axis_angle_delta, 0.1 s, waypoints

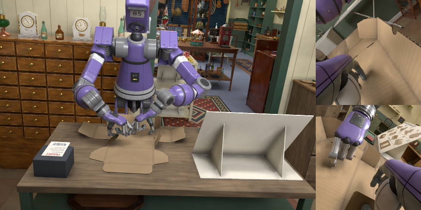R 571 -47 35, 2 13 -99, 15 98 14, 26, tips 16 18 107, 16 74 108, 6 43 74, -10 40 66. L 470 54 9, 11 0 -99, -6 100 -1, 39, tips 15 -10 115, 15 -84 116, 6 -44 75, -10 -40 66. Base. Camera 1776 22 630, -94 7 -33, 5 100 7

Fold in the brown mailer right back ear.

right position: 0.1 -0.6 -0.1; rotation: 1.00 -0.08 -0.02 0.9; gripper: 2.3; thumb: 0.0 0.0 0.0; index: 0.1 -0.5 0.0; middle: 0.0 0.1 0.0; ring: 0.0 0.0 0.0
left position: 0.0 0.1 -0.6; rotation: 0.87 0.47 -0.14 0.8; gripper: 4.2; thumb: 0.0 0.0 0.0; index: 0.1 -0.2 0.1; middle: 0.1 0.0 0.0; ring: 0.1 0.0 0.0
base: 0.0 0.0 0.0
